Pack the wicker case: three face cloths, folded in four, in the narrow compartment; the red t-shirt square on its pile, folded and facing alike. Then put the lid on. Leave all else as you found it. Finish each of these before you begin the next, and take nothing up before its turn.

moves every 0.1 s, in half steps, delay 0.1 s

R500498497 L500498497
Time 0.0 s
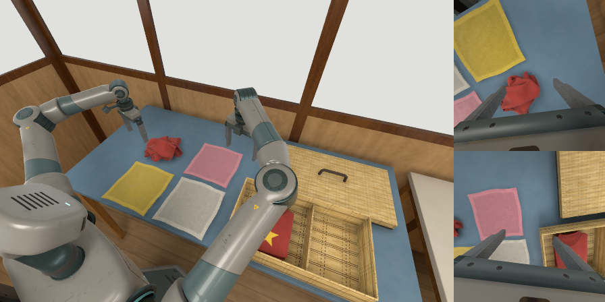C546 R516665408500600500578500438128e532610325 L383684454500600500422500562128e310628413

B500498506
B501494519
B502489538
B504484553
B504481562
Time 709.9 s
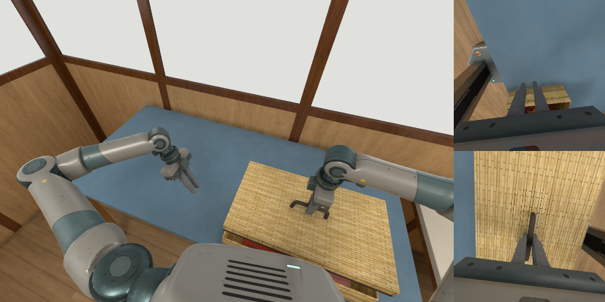C546 R574670341501600502463502407014e646603295 L468682370539591484535501594019e366624342

R483518475
R487514480
R492508486
R495502491
hold
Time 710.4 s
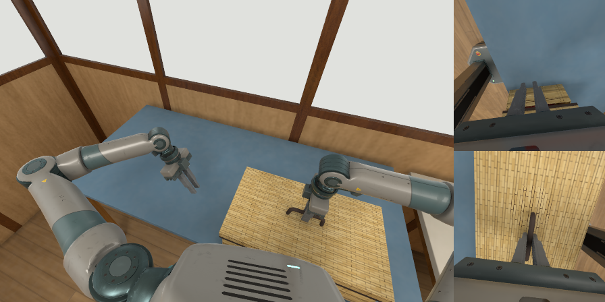C546 R571674337501600501464502407014e645605297 L468682370539591484535501594019e366624342

hold
R500496497
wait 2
R500498497
R500502497
R500508497
R500512497
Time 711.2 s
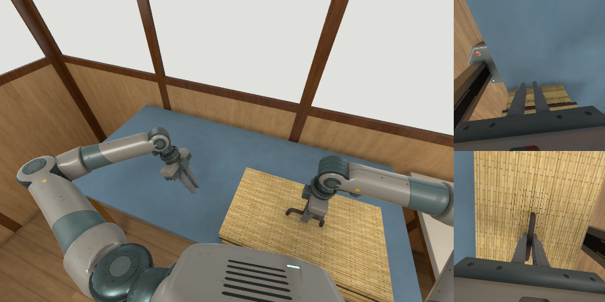C546 R570675337501600502464502407014e645606297 L468682370539591484535501594019e366624342

R499514496
R499514496
R499512496
R500512497
R502512496e500504500
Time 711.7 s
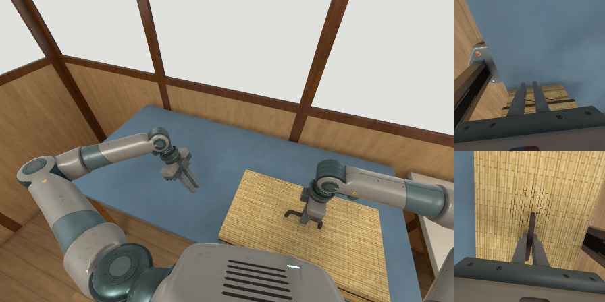C546 R570679337501600502464502407014e645608297 L468682370539591484535501594019e366624342

R502514496
R502512496
R500512497
R500512497
R500514497
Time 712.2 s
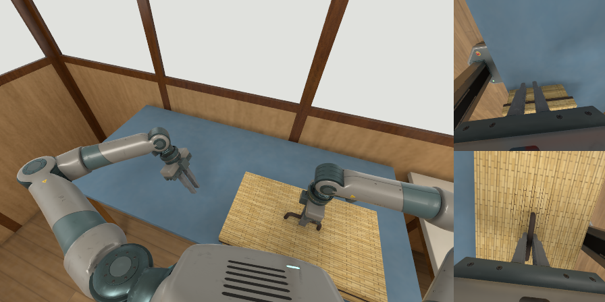C546 R570683336501600501464502407014e645610297 L468682370539591484535501594019e366624342

R502512499
R500510497
R500508497
R500506497
R500504497
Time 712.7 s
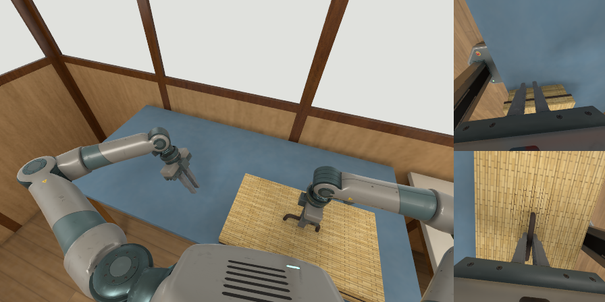C546 R570686336501600501464502407014e645612298 L468682370539591484535501594019e366624342

hold
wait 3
R500498497
hold
R500502497
R502504499
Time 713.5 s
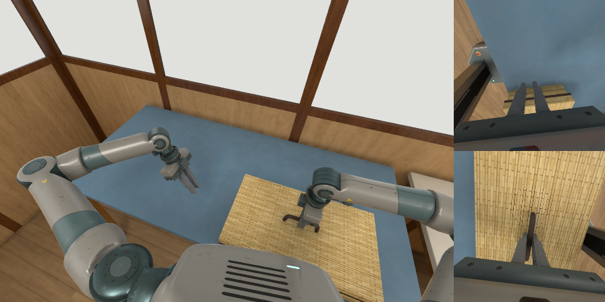C546 R570687336501600502464502407014e645613298 L468682370539591484535501594019e366624342

R500506497
R502506496
R502508496
R502510496
R502512496
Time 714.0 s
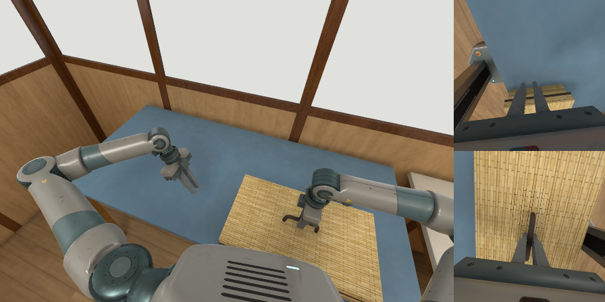C546 R570687337501600502464502407014e645614298 L468682370539591484535501594019e366624342

hold
R502514496
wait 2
R502510496
R502506496
R502500496
R500500497500500500510
R500500497500500500503
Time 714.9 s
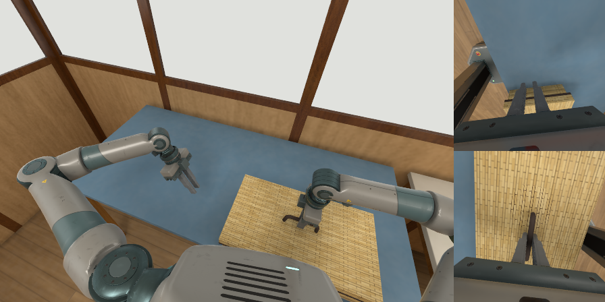C546 R570687337501600502464502407023e645614298 L468682370539591484535501594019e366625342

R500500497500500500511
hold
hold
hold
R502498496500500500516
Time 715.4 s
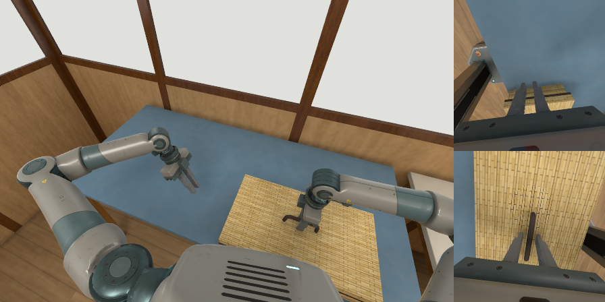C546 R570688337501600502464502407034e645614298 L468682370539591484535501594019e366624342

hold
L500496497500500500505
R502490499 L500494497
R502482499 L500492497501500502505
R502468499 L499486496
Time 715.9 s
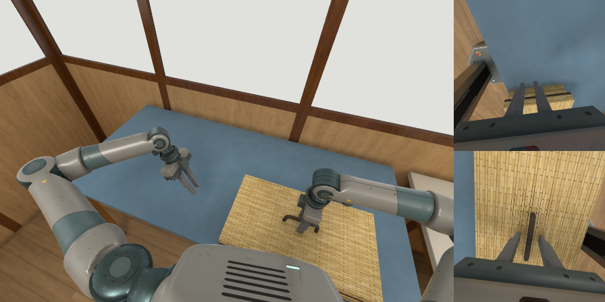C546 R570686337501600502464502407050e645613298 L468682370539591484535501594029e366624342

R500456497 L497480492504500505505
R500446497e500466497 L495474491503500508500
R500440497e498458497 L494468489505500509506
R500438497 L494464489503500510500
R502440496500500500504 L494462489503500510505
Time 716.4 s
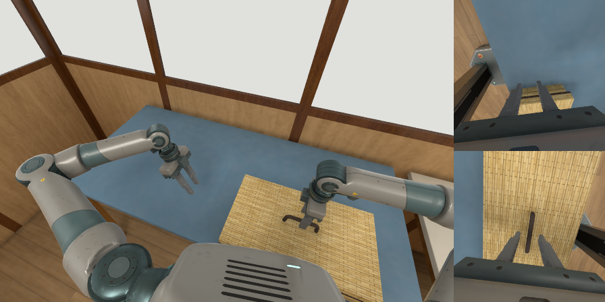C546 R570676337501600502464502407050e645606297 L467677369534593487535501594040e367622343

R508444491 L494458489504500512500
R518446481500500500503 L493456488504500512505
R534446466503500500500 L492454486504500512500
R549446449504500499503 L493454485504500512505
R564446436506500498500 L492454486506500511500
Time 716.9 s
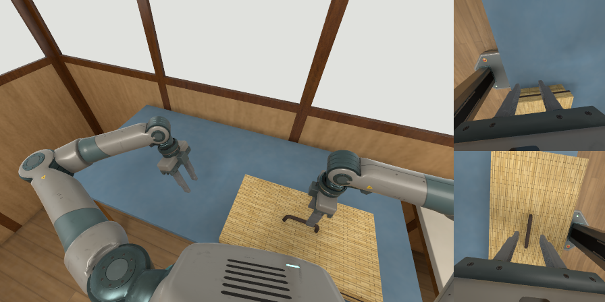C546 R575664332501600503464503407060e649599290 L465668367527596490535501594055e369619346

R574446428506500498504 L493458488506500511505
R578448425505500496500e553480391 L493460488506500511500
R577450423505500496503e549484387 L494464489504500512505
R572456427505500496500e541488390 L495468491503500510500
R564464436505502496503 L494474492502500509505
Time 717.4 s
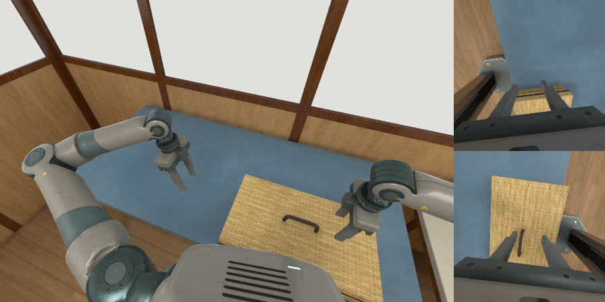C546 R589654319503600507464508407067e658596272 L464660365520598493534500594065e371617348

R549472449 L497480492
R536482465502500499500 L498486494
R520490480 L498492497501500502500
L499496498
hold
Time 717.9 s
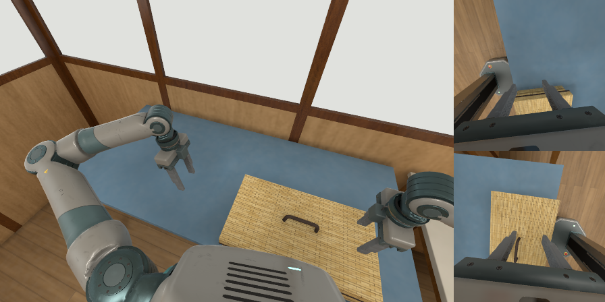C546 R598650310504599510464510407070e664596255 L463657364516598494534500594070e373615350

R500498497
hold
hold
hold
hold
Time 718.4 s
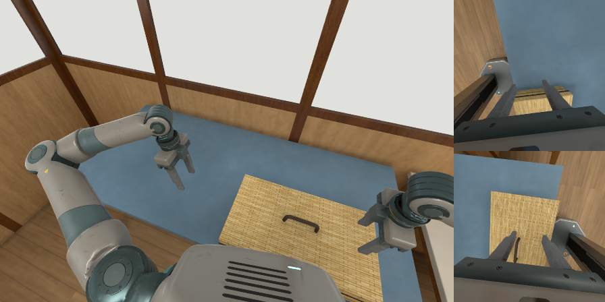C546 R598650310504599510464510407070e664596255 L463657364516598494534500594070e373615350

hold
hold
hold
hold
hold
